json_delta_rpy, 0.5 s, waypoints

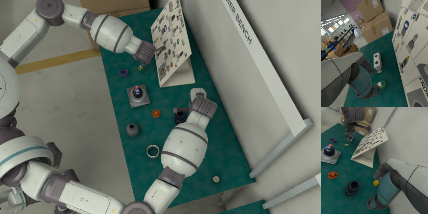R 813 -380 157, 0 -1 -100, 73 68 0, 73, tips 21 11 153, 30 104 155, 5 105 155. L 817 47 59, 0 0 -100, -14 -99 0, 23, tips 21 -28 153, 22 -88 155, 8 -54 93. Base. Camera 330 -762 1340, 28 36 -89, 78 -63 -2

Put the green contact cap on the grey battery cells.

{"right": {"position": {"x": -0.1, "y": -0.1, "z": -0.3}, "thumb": {"thumb_x": 0.1, "thumb_y": 0.4, "thumb_z": 0.2}, "index": {"index_x": 0.0, "index_y": 0.8, "index_z": 0.0}, "middle": {"middle_x": 0.0, "middle_y": 0.2, "middle_z": 0.0}}, "left": {"position": {"x": -3.0, "y": -3.7, "z": -29.8}, "rotation": {"roll": 0.0, "pitch": 0.0, "yaw": -0.1}, "grip": 0.14, "thumb": {"thumb_x": 0.1, "thumb_y": -5.1, "thumb_z": 0.0}, "index": {"index_x": 1.3, "index_y": 6.7, "index_z": 0.1}, "middle": {"middle_x": 0.4, "middle_y": -0.4, "middle_z": -0.1}}, "base": {"forward": 0.0, "left": -0.1, "turn_left": 0.0}}
